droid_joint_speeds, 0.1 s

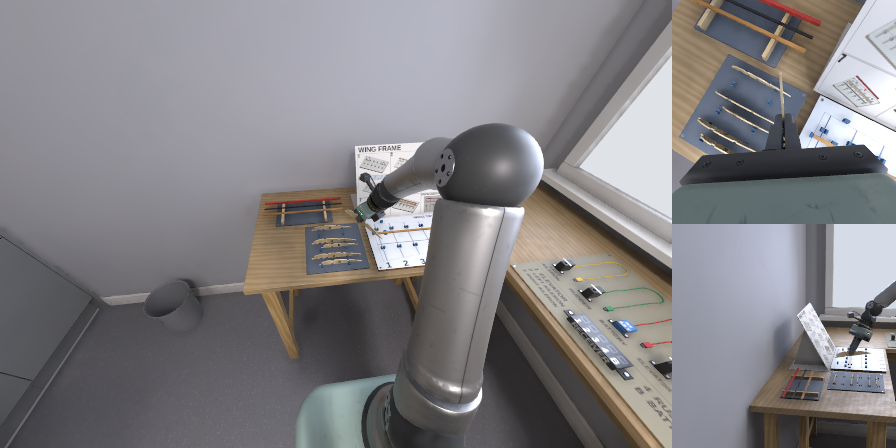R joints 19 23 12 110 34 28 111, 599 -21 957, 42 27 -87, 54 -84 0, 2. Torso joints 484. Base. Camera 14 140 1500, 72 -9 -69, -12 -99 0

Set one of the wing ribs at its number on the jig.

[-0.15, -0.12, -0.29, 0.17, 0.01, -0.26, 0.53, 1.00, 0.000, 0.000, 0.000, 0.00]
